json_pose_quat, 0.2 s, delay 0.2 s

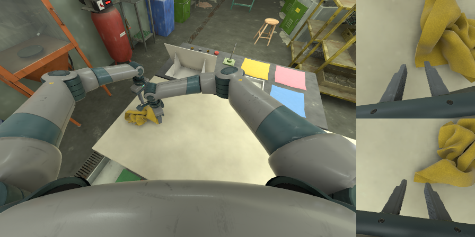R 544 130 888, 4 2 -100, 89 45 5, 42. L 710 248 876, -5 2 -100, -85 52 5, 41. Base. Head 0 58. Camera 127 2 1562, 53 0 -85, 0 -100 0
{"right": {"position": [0.544, 0.130, 0.888], "rotation": [0.014, 0.523, 0.852, 0.020], "gripper": 0.042}, "left": {"position": [0.710, 0.248, 0.876], "rotation": [0.014, 0.490, -0.871, -0.022], "gripper": 0.041}, "base": [0.000, 0.000, 0.000], "head": [-0.002, 1.011]}

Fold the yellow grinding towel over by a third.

{"right": {"position": [0.543, 0.130, 0.836], "rotation": [0.014, 0.521, 0.853, 0.021]}, "left": {"position": [0.709, 0.248, 0.834], "rotation": [0.013, 0.492, -0.870, -0.022]}}
